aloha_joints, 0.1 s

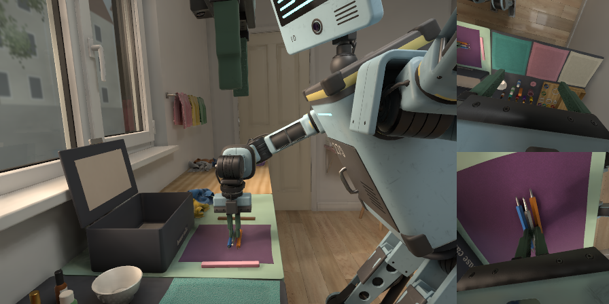R joints 90 13 -84 97 65 -93 -9, 432 1 27, 0 0 -100, -100 0 0, 9. L joints 34 120 12 102 124 -102 17, 361 474 424, 0 0 -100, 0 100 0, 110. Torso joints 407. Base. Camera 332 792 389, 13 -98 -14, -99 -13 -5
[0.597, 2.093, 0.217, 1.782, 2.167, -1.776, 0.298, 1.00, 1.574, 0.230, -1.467, 1.685, 1.129, -1.616, -0.151, 0.09, 0.407, 0.000, 0.000, 0.000]

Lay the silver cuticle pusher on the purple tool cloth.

[0.597, 2.093, 0.217, 1.782, 2.167, -1.776, 0.298, 1.00, 1.575, 0.230, -1.467, 1.685, 1.130, -1.615, -0.159, 0.22, 0.407, 0.000, 0.000, 0.000]
